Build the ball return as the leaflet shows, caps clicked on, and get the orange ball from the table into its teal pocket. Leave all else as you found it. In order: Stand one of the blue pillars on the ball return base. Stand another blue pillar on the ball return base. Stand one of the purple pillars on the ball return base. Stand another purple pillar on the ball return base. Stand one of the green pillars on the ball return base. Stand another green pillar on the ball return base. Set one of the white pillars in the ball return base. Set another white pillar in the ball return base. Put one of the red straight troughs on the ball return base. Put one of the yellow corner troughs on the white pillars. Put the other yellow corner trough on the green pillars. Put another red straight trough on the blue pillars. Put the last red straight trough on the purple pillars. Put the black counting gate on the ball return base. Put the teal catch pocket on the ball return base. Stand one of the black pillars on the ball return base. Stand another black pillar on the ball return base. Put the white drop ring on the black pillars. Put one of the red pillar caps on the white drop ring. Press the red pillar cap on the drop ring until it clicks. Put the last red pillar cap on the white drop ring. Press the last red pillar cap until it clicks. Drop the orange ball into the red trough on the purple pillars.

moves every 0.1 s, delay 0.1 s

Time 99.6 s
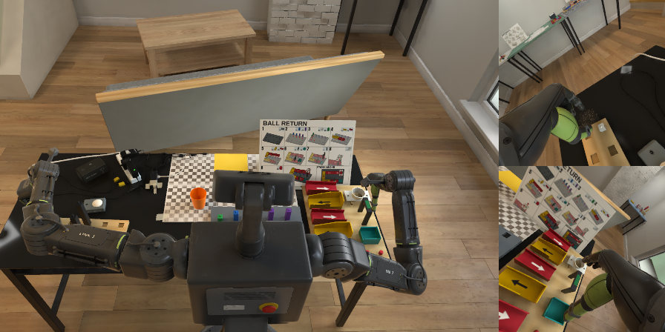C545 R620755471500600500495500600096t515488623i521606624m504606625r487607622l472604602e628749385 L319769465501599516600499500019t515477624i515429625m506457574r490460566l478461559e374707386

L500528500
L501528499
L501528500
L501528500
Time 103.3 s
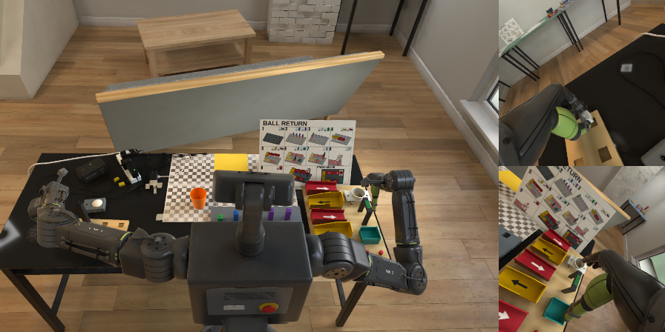C545 R620755471500600500495500600096t515488623i521606624m504606625r487607622l472604602e628749385 L318791465500599516600500500006t515470624i516440625m506456569r490460561l479460555e376713394

L502434499500501500500
L505435499500503500500m500500497r500499498l500499498
L517445498500509500500
L530459496500515500500
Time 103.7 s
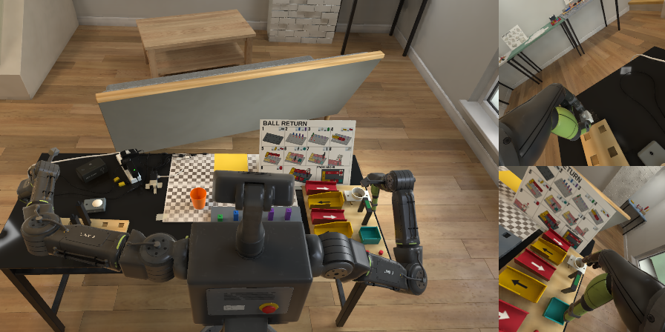C545 R620755471500600500495500600096t515488623i521606624m504606625r487607622l472604602e628749385 L319764465500599517600500499006t515469624i516440625m507456565r490459558l479460553e374707385

L543480494500522500500m500499498r500499499l500499499
L552497493500527499500
L557508493500530499500
L559512494500531499500r499499499l500499500
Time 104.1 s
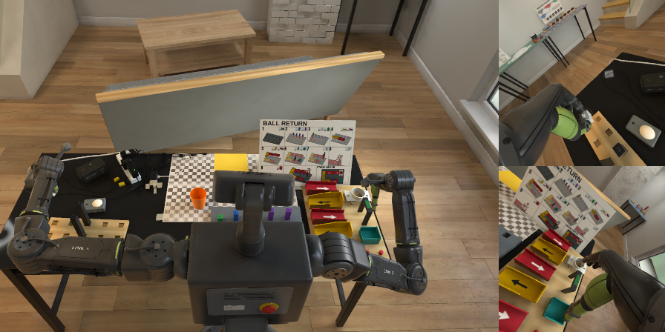C545 R620755471500600500495500600096t515488623i521606624m504606625r487607622l472604602e628749385 L336754462505599516595501469007t515469624i516440625m507455563r490458557l478459551e373706371

Re500499500 L559514494500531499500e503506473
L559514493500531499500
L559514494500531499500
L560515493499532499500
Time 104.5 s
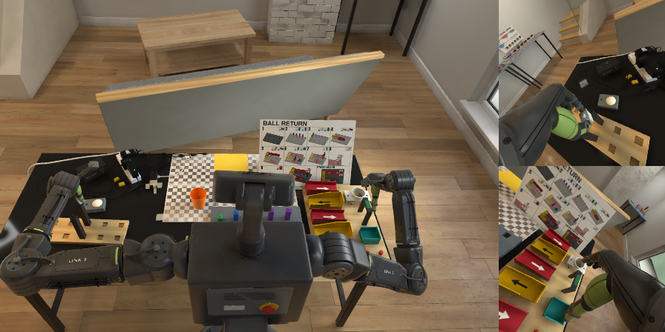C545 R620755471500600500495500600096t515488623i521606624m504606625r487607622l472604602e628748385 L360759459511599512572501431007t515469624i515440625m507455562r489457556l478458551e374708359

L560514493500532499500
L560514493500531499500
L560514494500531499500e500500500
L560514494500531499500e499502506
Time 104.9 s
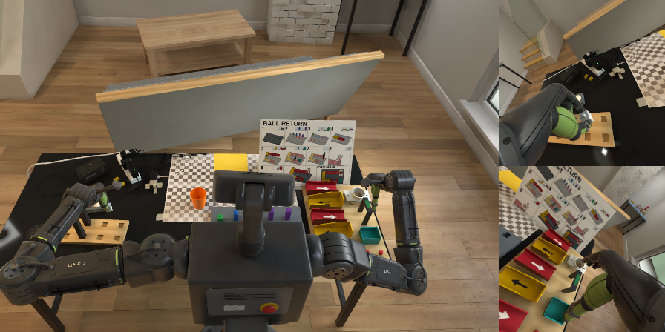C545 R620755471500600500495500600096t515488623i521606624m504606625r487607622l472604602e628749385 L385765455514599506534501406007t515469624i515440625m507455562r489457556l478458551e374708354

L560514494500531499500
L559514494499531499500
L558514493499531499500
L558513493500530499500
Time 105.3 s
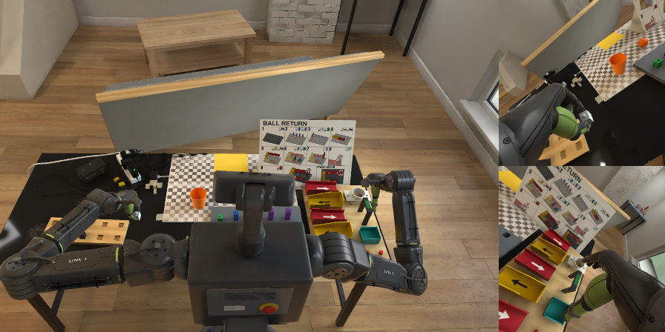C545 R620755471500600500495500600096t515488623i521606624m504606625r487607622l472604602e628749385 L408770452515599499494500400007t515469624i515440625m507455562r489457556l478458551e373708359

L559513493500530499500
L559513494500530500500
L559513494500531500500
L558513493500531499500e505501555
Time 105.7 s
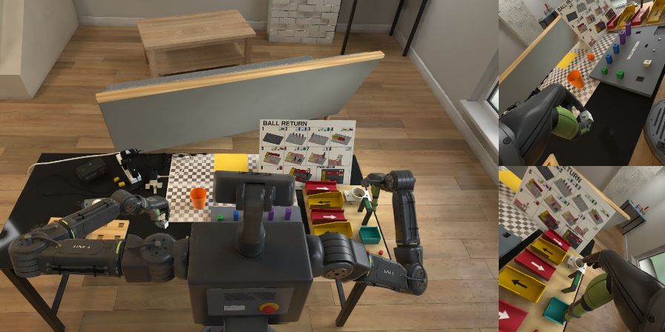C545 R620755471500600500495500600096t515488623i521606624m504606625r487607622l472604602e628749385 L436777448513599491446499416007t515469624i515440625m507455562r489457556l478458551e373708374

L558512493500530499500
L558512493501530500500
L558513493500530500500
L557512493500529499500
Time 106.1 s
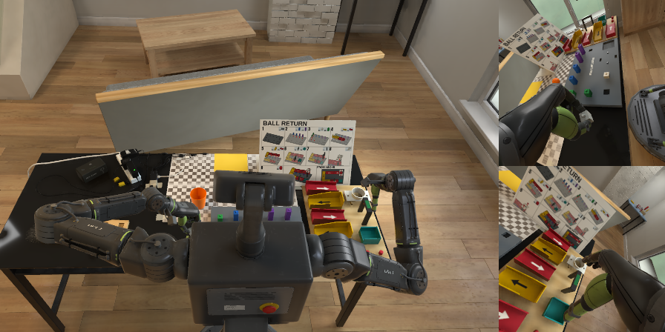C545 R620755471500600500495500600096t515488623i521606624m504606625r487607622l472604602e628749385 L461782445507599486414499449007t515469624i515440625m507455562r489457556l478458551e378710399

L552513493500527499500e534509556
L544515494501523499500
L529519496501515500500
L515521497500508500500
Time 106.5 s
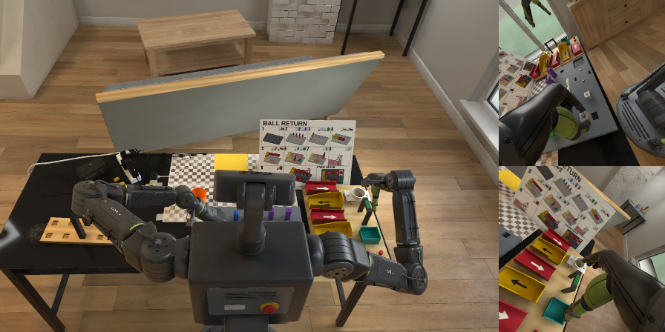C545 R620755471500600500495500600096t515488623i521606624m504606625r487607622l472604602e628749385 L483789442502599485401500487007t515469624i515440625m507455562r489457556l478458551e392714423

L504516498
L500509498
L498503499
L499501499
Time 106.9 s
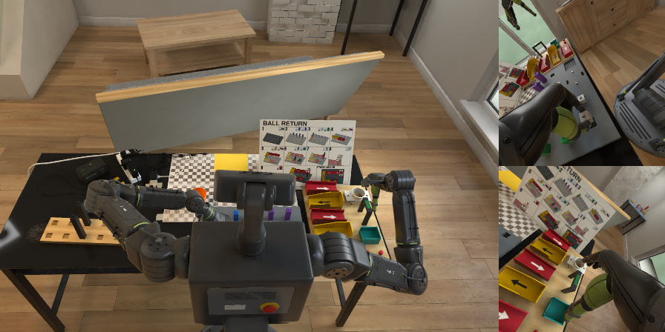C545 R620755471500600500495500600096t515488623i521606624m504606625r487607622l472604602e628749385 L487796441500599484400499494007t515469624i515440625m507455562r489457556l478458551e397719427

hold
hold
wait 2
L498499499
hold
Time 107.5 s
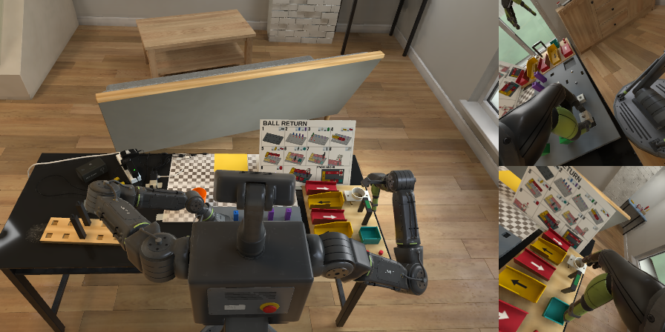C545 R620755471500600500495500600096t515488623i521606624m504606625r487607622l472604602e628749385 L487796441500599484400499494007t515469624i515440625m507455562r489457556l478458551e397719427

L498499499
hold
hold
hold
L498503500
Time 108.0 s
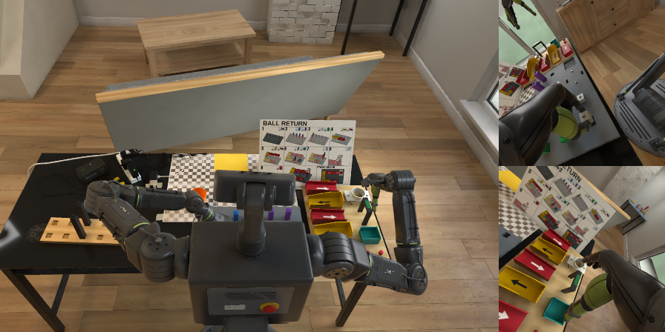C545 R620755471500600500495500600096t515488623i521606624m504606625r487607622l472604602e628749385 L487796441500599484400500494007t515469624i515440625m507455562r489457556l478458551e397719427

L497507500499500499500
L497507500
L498505500499500500500
L499503499
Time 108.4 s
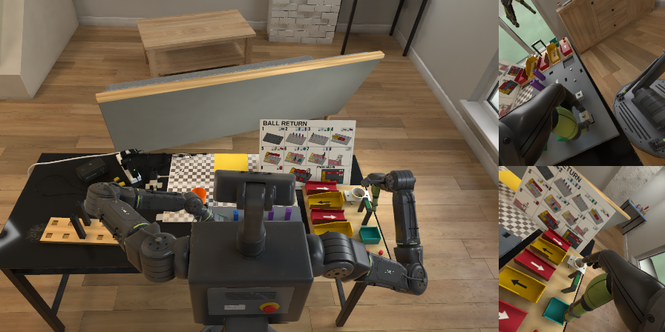C545 R620755471500600500495500600096t515488623i521606624m504606625r487607622l472604602e628749385 L486799441501599483400500494007t515469624i515440625m507455562r489457556l478458551e397721427

L499502499
L499502500
L499502500
L500502499
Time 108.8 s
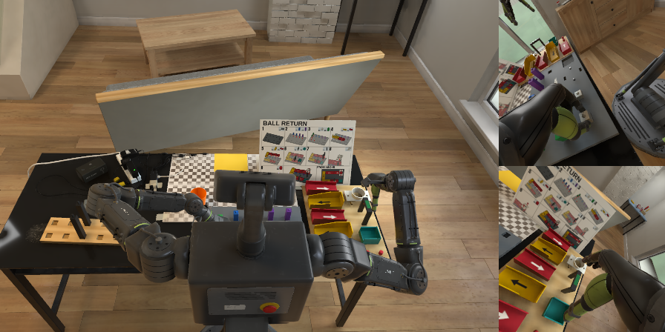C545 R620755471500600500495500600096t515488623i521606624m504606625r487607622l472604602e628749385 L486800441501598482400500494007t515469624i515440625m507455562r489457556l478458551e397722427

L500503499
L499502499
hold
hold
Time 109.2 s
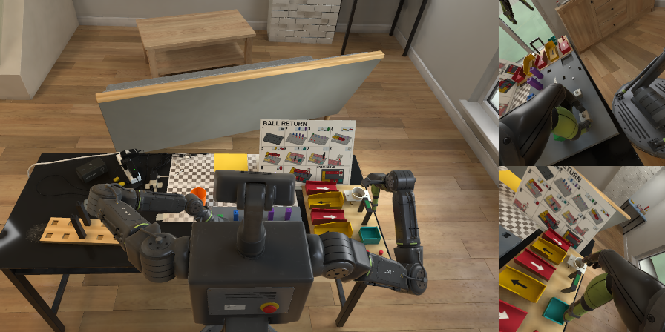C545 R620755471500600500495500600096t515488623i521606624m504606625r487607622l472604602e628749385 L486801441501598483400500494007t515469624i515440625m507455562r489457556l478458551e398722427

L500503499501500500500
L500507498502500500500t501490497i502510497
L499506498t500496499i500504499
Lt500501500i500498500
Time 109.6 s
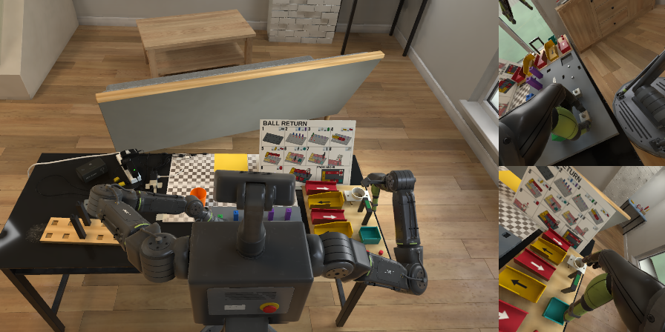C545 R620755471500600500495500600096t515488623i521606624m504606625r487607622l472604602e628749385 L486803441501599484400500494007t515470624i516440625m507455562r489457556l478458551e398723427

Lt500503500i499496500
Lt500505500i499494500
Lt500509500i500489500m500501505r500500503l501502503
Lt500511501i500488500m500501504r500501504l500501503
